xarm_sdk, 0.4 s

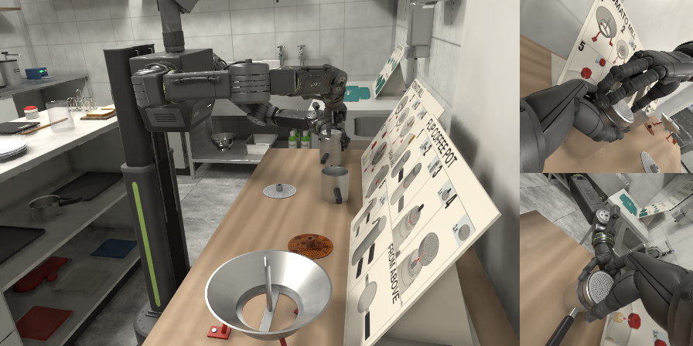R 539 39 114, 1 -3 -100, 8 100 -2, 79, tips 13 -6 104, 20 85 106, 6 85 105, -8 34 55, -18 34 47. L 538 44 83, -17 -98 -9, -98 17 7, 59, tips 14 -6 105, 17 -76 106, 3 -79 105, -11 -80 102, -23 -77 91. Base. Camera 612 -1160 461, -24 90 -38, 97 23 -6
right.set_servo_cartesian([538.7, 38.8, 113.6, -178.6, 0.4, 175.7])
right.set_gripper_position(831)
right.move_thumb(13.0, -6.5, 104.5)
right.move_index(20.3, 85.0, 105.6)
right.move_middle(5.5, 84.8, 105.1)
right.move_ring(-8.4, 33.9, 54.9)
right.move_little(-18.4, 33.5, 47.4)
left.set_servo_cartesian([538.3, 43.6, 83.3, 142.7, -83.5, -62.5])
left.set_gripper_position(627)
left.move_thumb(13.7, -5.8, 104.7)
left.move_index(17.4, -76.3, 106.3)
left.move_middle(3.3, -79.3, 105.1)
left.move_ring(-10.6, -79.9, 101.9)
left.move_little(-23.3, -77.2, 91.0)
base.move(0.0, 0.0, 0.0)

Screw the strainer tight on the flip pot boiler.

right.set_servo_cartesian([537.4, 40.8, 111.7, -179.8, -0.1, 208.6])
right.set_gripper_position(580)
right.move_thumb(12.1, 7.1, 104.6)
right.move_index(20.2, 72.8, 105.8)
right.move_middle(5.5, 71.8, 105.1)
right.move_ring(-8.4, 33.7, 55.6)
right.move_little(-17.4, 32.5, 50.4)
left.set_servo_cartesian([538.2, 44.6, 82.6, 137.7, -83.7, -57.6])
left.set_gripper_position(473)
left.move_thumb(11.7, -37.8, 98.7)
left.move_index(17.0, -64.4, 106.6)
left.move_middle(3.5, -68.7, 104.2)
left.move_ring(-10.6, -74.2, 102.8)
left.move_little(-23.0, -74.4, 91.9)
base.move(0.0, 0.1, 0.0)
